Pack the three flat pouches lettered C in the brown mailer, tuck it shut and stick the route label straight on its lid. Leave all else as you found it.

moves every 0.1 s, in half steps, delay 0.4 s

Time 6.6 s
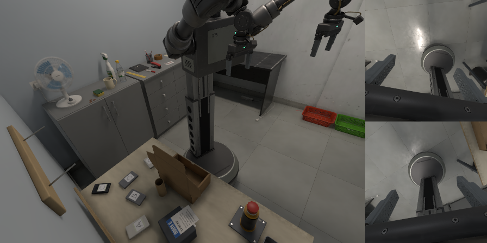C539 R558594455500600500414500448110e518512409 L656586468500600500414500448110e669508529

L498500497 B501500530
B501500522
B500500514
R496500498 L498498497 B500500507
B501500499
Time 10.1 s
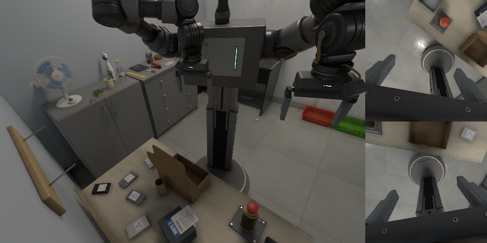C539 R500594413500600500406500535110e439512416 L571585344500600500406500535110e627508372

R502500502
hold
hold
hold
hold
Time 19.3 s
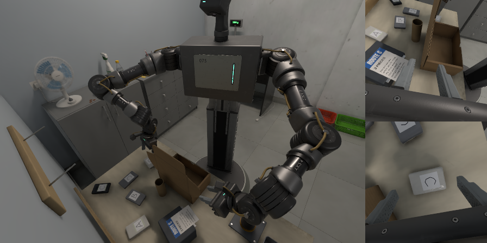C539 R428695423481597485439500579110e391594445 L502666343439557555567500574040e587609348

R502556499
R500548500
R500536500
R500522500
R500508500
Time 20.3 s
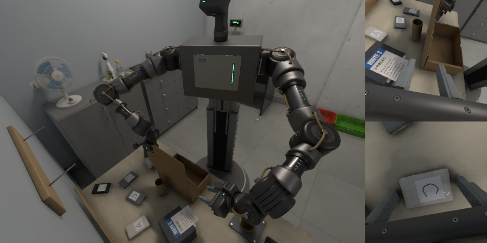C539 R428711423481597485439500579110e392606447 L502666343439557555567500574040e587609348

hold
hold
hold
hold
hold
R506466498
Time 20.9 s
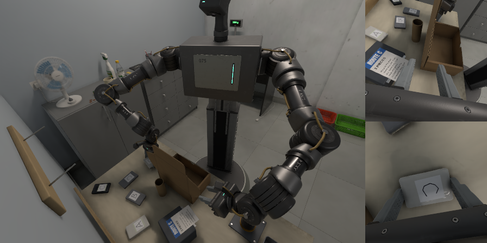C539 R428711423481597485439500579086e392606447 L502666343439557555567500574040e587609348

R518432494500498500500
R539418488501496502500
R558418480501494502500e543450411
R569422472501492502500e559446396
R574428465501492502500e571444395
R576436454500492500500e584434400
R577446443500492500500e593428408
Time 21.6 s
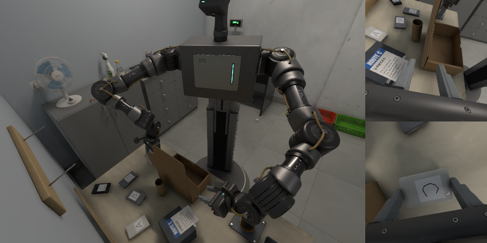C539 R434698421481597484437501578086e393599441 L501666343439557555567500574040e587609348

R578460435500492500500e590442423
R579474429500492500500e580466441
R582498429500492500500e578494450 Le503502500
R584516435500492500500e577516456 Le504506499
R586532444499492498500e578532460
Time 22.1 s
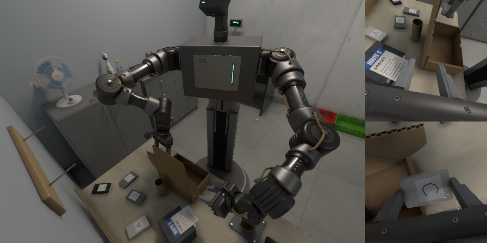C539 R454681409482597483432500573086e414583415 L501666343439557555567500574040e587609348

R581536451499492498500e574532468
R549528472e545528483
R517510492e516510495
Re500500500
hold
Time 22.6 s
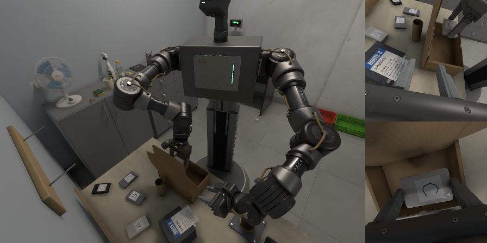C539 R476684392483597482427500568086e436582401 L502666343439557555567500574040e587609348

R498504501
R502528499
R502556499
R500570500
R497570500
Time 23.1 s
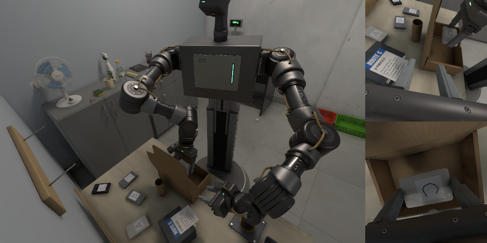C539 R480686390484597482426500567086e442585399 L501666343439557555567500574040e587609348

R498564501
R498554501
R500542500
R500530500
R500516500
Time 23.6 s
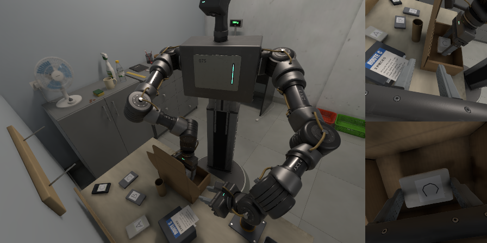C539 R480702389484597482426500567086e443597400 L501666343439557555567500574040e587609348

hold
hold
hold
R501500502500500500517
hold
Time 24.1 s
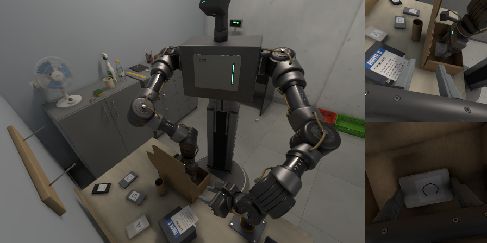C539 R480711389484597482426500567086e443605401 L502666343439557555567500574040e587609348

hold
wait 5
R500476500
R500434500
R495404504502502499500
R488398514505504496500
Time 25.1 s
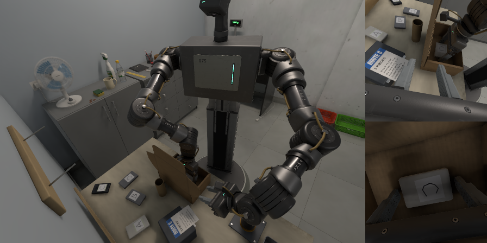C539 R481711390484597482426500567103e444605401 L502666343439557555567500574040e587609348

R476402531510510493500
R459412552513516487500
R444420566517524482500
R438426568517534482500
R430426564514546482500e392438583
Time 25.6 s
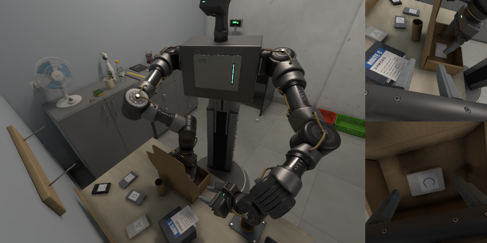C539 R480693391485597483427500568103e440592400 L502666343439557555567500574040e587609348

R426428557511558484500e387440599
R421432551506568485500e397448615
R414436546505578486500
R412444537504584489500
R414452529501586492500
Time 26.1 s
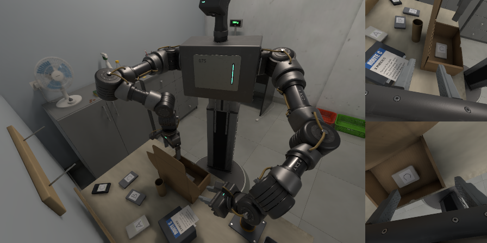C539 R465671406497600497447501585103e414574415 L501666343439557555567500574040e587609348

R419472517500588493500
R425492505498588494500e462506595
R430512491498586494500e475514570
R433528481496586495500
R435544472495586496500
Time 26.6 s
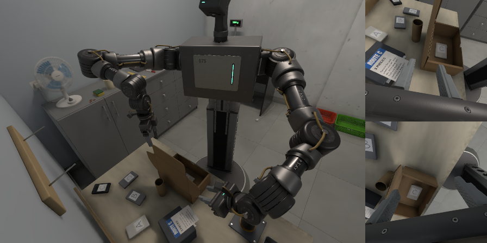C539 R443655417508600498517501599103e390564449 L501666343439557555567500574040e587609348

R438558465493588498500
R439568461493588498500
R443576456493586500500e501540482
R447582450493584500500e506542462
R446588446492586503500e509550453
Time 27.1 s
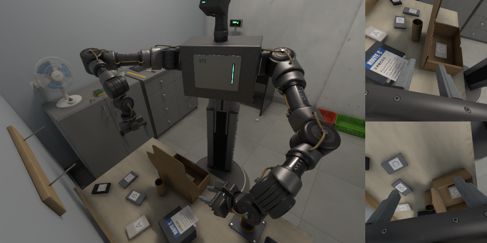C539 R424659414508599488584500555103e382569467 L502666343439557555567500574040e587609348

R448594446492584503500e519558443
R454596447492578503500
R465574458495560504500
R487534480497528502500
R500506493
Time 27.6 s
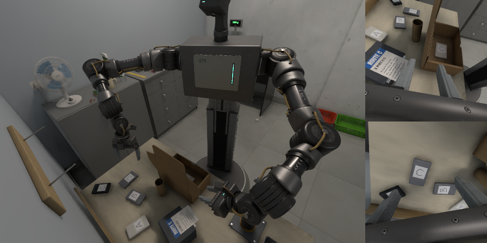C539 R408680402495598480597500475103e383582461 L502666343439557555567500574040e587609348

hold
hold
L500500500
hold
R502500499
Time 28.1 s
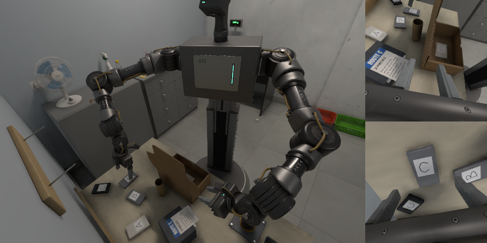C539 R400695394485597481578500437103e387592452 L502666343439557555567500574040e587609348

R502500499
hold
hold
R502530499500500500486
R503558500
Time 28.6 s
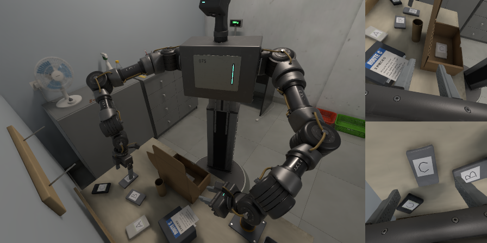C539 R400695394485597481578500438103e387592452 L502666343439557555567500574040e587609348

R501562502
R500554500
R502542499
R501528502
R501514502
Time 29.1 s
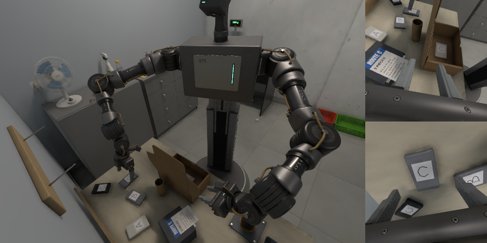C539 R401701394485597481578500438102e388596450 L502666343439557555567500574040e587609348

R500504500
hold
hold
hold
hold
